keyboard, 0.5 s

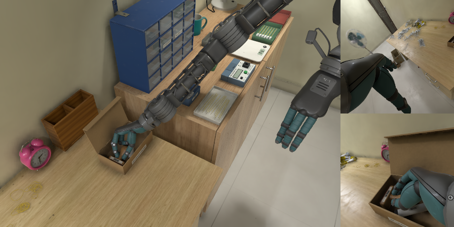R -180 785 560, -25 74 -62, -93 0 38, 9, tips 15 32 124, 23 54 125, 7 58 125, -10 41 61. L 282 471 414, 0 100 0, 70 0 72, 96, tips 15 12 123, 21 -106 124, 4 -106 125, -13 -107 122. Base. Camera 786, -1 72 70, 100 1 0

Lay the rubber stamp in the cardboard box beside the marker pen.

R> z4 thumb 0 -8 1 index 0 2 0 middle 0 5 1
